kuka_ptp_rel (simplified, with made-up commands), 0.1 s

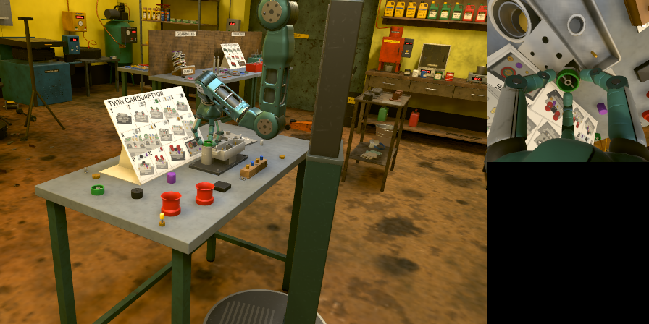R joints 11 -7 128 -40 -104 -123, 316 -116 102, 0 0 -100, -10 100 0, 45, tips 0 -31 153, 27 15 153, -26 15 153. Torso joints 816. Base. Camera -100 1228 545, 19 -92 -35, -97 -22 7

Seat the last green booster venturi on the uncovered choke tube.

GRIP(62.5)
